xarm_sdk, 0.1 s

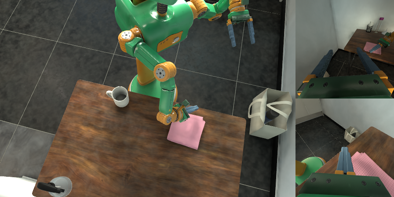R 426 -15 792, 4 81 -58, 100 -5 0, 0. L 318 272 1006, 88 -32 -34, -33 -94 5, 80. Camera 625 -399 1883, -31 18 -93, 51 86 -1
right.set_servo_cartesian([425.8, -15.2, 791.9, -179.8, -54.7, 86.9])
right.set_gripper_position(0)
left.set_servo_cartesian([317.6, 271.9, 1005.8, 171.8, -70.0, -11.4])
left.set_gripper_position(850)

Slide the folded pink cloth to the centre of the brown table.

right.set_servo_cartesian([432.7, -16.5, 777.5, -179.9, -54.9, 87.3])
right.set_gripper_position(1)
left.set_servo_cartesian([317.8, 272.0, 1005.7, 172.0, -70.0, -11.6])
